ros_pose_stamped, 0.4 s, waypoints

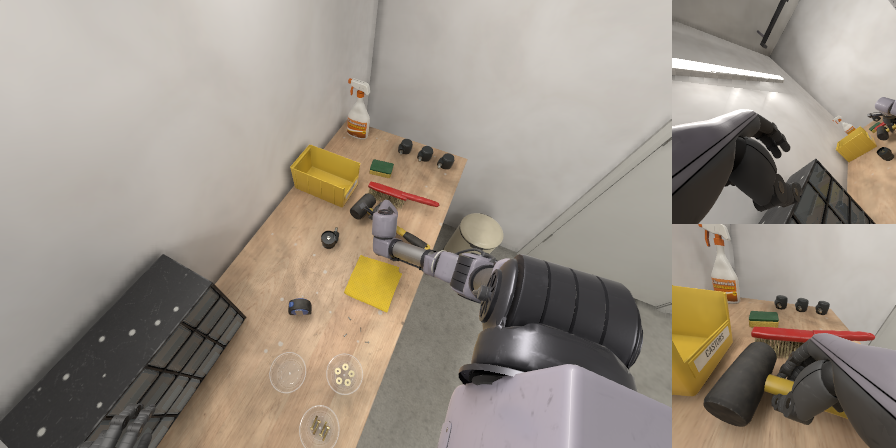R 341 -678 925, 45 -15 -88, -27 -96 2, 11, tips 15 34 124, 22 63 125, 5 57 124, -12 43 56, -28 40 51. L 448 94 1259, 37 -67 -64, -16 63 -76, 44, tips 15 -18 124, 23 -76 125, 5 -76 125, -11 -40 66, -27 -38 59. Base. Head -63 57. Camera 191 -62 1801, 25 -49 -84, -89 -45 0
right_pose: {position: {x: 0.3410, y: -0.6783, z: 0.9248}, orientation: {x: 0.961, y: -0.132, z: 0.239, w: 0.043}}
right_gripper: {position: 0.0111}
right_thumb: {thumb_x: 0.0147, thumb_y: 0.0337, thumb_z: 0.1236}
right_index: {index_x: 0.0219, index_y: 0.0627, index_z: 0.1252}
right_middle: {middle_x: 0.0050, middle_y: 0.0570, middle_z: 0.1240}
right_ring: {ring_x: -0.0118, ring_y: 0.0427, ring_z: 0.0556}
right_little: {little_x: -0.0278, little_y: 0.0402, little_z: 0.0506}
left_pose: {position: {x: 0.4483, y: 0.0944, z: 1.2589}, orientation: {x: -0.154, y: 0.893, z: -0.399, w: 0.139}}
left_gripper: {position: 0.0436}
left_thumb: {thumb_x: 0.0149, thumb_y: -0.0177, thumb_z: 0.1241}
left_index: {index_x: 0.0231, index_y: -0.0763, index_z: 0.1252}
left_middle: {middle_x: 0.0050, middle_y: -0.0763, middle_z: 0.1250}
left_ring: {ring_x: -0.0113, ring_y: -0.0402, ring_z: 0.0656}
left_little: {little_x: -0.0271, little_y: -0.0378, little_z: 0.0593}
base: {forward: 0.0000, left: 0.0000, turn_left: 0.000}
head: {pan: -1.106, tilt: 0.990}

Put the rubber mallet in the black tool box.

right_pose: {position: {x: 0.3457, y: -0.6726, z: 1.0038}, orientation: {x: 0.962, y: -0.128, z: 0.238, w: 0.035}}
right_gripper: {position: 0.0000}
right_thumb: {thumb_x: 0.0200, thumb_y: 0.0638, thumb_z: 0.1105}
right_index: {index_x: 0.0199, index_y: 0.0424, index_z: 0.1173}
right_middle: {middle_x: 0.0050, middle_y: 0.0460, middle_z: 0.1185}
right_ring: {ring_x: -0.0117, ring_y: 0.0427, ring_z: 0.0555}
right_little: {little_x: -0.0275, little_y: 0.0399, little_z: 0.0507}
left_pose: {position: {x: 0.4485, y: 0.0936, z: 1.2589}, orientation: {x: -0.155, y: 0.893, z: -0.399, w: 0.140}}
left_gripper: {position: 0.0437}
left_thumb: {thumb_x: 0.0150, thumb_y: -0.0177, thumb_z: 0.1241}
left_index: {index_x: 0.0233, index_y: -0.0767, index_z: 0.1251}
left_middle: {middle_x: 0.0050, middle_y: -0.0760, middle_z: 0.1250}
left_ring: {ring_x: -0.0116, ring_y: -0.0408, ring_z: 0.0650}
left_little: {little_x: -0.0272, little_y: -0.0377, little_z: 0.0589}
base: {forward: 0.0000, left: -0.0001, turn_left: 0.000}
